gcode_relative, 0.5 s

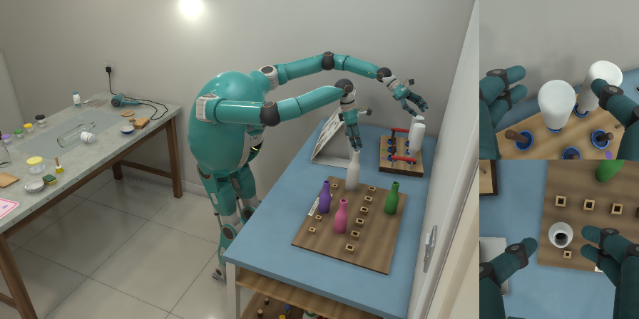R 625 4 242, 32 11 -94, 34 -94 1, 48, tips 0 -33 146, 12 32 147, -12 32 147. L 749 415 257, 84 -16 -51, -19 -98 0, 71, tips 0 44 145, 12 -43 146, -12 -43 146. Base. Camera 1109 -1456 1037, -51 69 -51, 81 59 -1

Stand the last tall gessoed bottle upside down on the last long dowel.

T1 G91 G1 X0.4 Y0.4 Z-1.0 A0.1 B0.3 C0.1 S47.3
T2 G91 G1 X-45.3 Y-38.8 Z37.7 A0.5 B4.3 C-3.4 S71.4
